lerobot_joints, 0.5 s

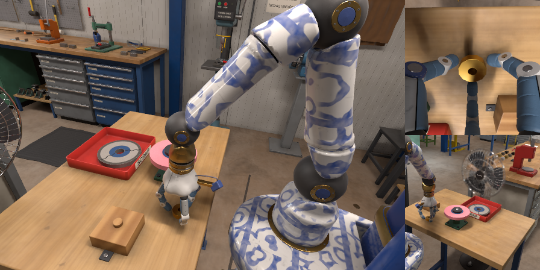R joints -5 10 16 131 -4 39 -45, 365 111 21, 0 0 -100, 36 93 0, 47, tips 0 -31 146, 28 16 146, -28 16 147. Torso joints 495. Base. Camera 192 469 503, 29 -80 -52, -92 -38 8
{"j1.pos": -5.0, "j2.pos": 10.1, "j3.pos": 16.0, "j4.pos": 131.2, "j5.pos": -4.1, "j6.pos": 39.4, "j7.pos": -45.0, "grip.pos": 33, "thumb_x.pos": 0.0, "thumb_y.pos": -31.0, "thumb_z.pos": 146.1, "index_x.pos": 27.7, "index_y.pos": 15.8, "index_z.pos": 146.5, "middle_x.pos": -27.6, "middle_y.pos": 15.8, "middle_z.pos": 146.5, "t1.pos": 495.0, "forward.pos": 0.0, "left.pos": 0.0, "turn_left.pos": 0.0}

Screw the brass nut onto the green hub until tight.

{"j1.pos": -5.1, "j2.pos": 10.6, "j3.pos": 15.9, "j4.pos": 131.5, "j5.pos": -4.4, "j6.pos": 38.6, "j7.pos": -44.7, "grip.pos": 14, "thumb_x.pos": 0.0, "thumb_y.pos": -1.0, "thumb_z.pos": 132.5, "index_x.pos": -8.4, "index_y.pos": -4.5, "index_z.pos": 125.2, "middle_x.pos": 8.4, "middle_y.pos": -4.6, "middle_z.pos": 125.2, "t1.pos": 495.0, "forward.pos": -0.1, "left.pos": 0.1, "turn_left.pos": 0.0}
